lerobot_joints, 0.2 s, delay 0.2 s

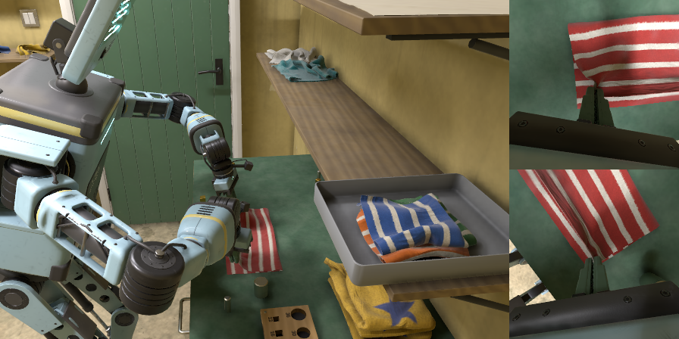R joints 92 43 -91 110 -110 63 2, 459 -124 851, 13 29 -95, 92 -39 1, 2. L joints 91 40 -91 110 -121 75 56, 478 145 846, 24 -8 -97, -32 -95 0, 3. Torso joints 453. Base. Camera 411 -1012 1600, 10 88 -47, 99 -12 0
{"right_j1.pos": 91.7, "right_j2.pos": 42.9, "right_j3.pos": -91.3, "right_j4.pos": 110.5, "right_j5.pos": -109.6, "right_j6.pos": 63.1, "right_j7.pos": 2.1, "right_grip.pos": 1, "left_j1.pos": 90.9, "left_j2.pos": 39.5, "left_j3.pos": -90.6, "left_j4.pos": 110.1, "left_j5.pos": -121.3, "left_j6.pos": 74.6, "left_j7.pos": 55.7, "left_grip.pos": 3, "t1.pos": 452.9, "forward.pos": 0.0, "left.pos": 0.0, "turn_left.pos": 0.0}

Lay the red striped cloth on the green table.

{"right_j1.pos": 91.3, "right_j2.pos": 43.0, "right_j3.pos": -91.5, "right_j4.pos": 110.5, "right_j5.pos": -109.8, "right_j6.pos": 62.8, "right_j7.pos": 1.7, "right_grip.pos": 0, "left_j1.pos": 90.5, "left_j2.pos": 39.6, "left_j3.pos": -90.7, "left_j4.pos": 110.7, "left_j5.pos": -121.9, "left_j6.pos": 74.8, "left_j7.pos": 56.8, "left_grip.pos": 5, "t1.pos": 452.9, "forward.pos": 0.1, "left.pos": 0.2, "turn_left.pos": 0.0}
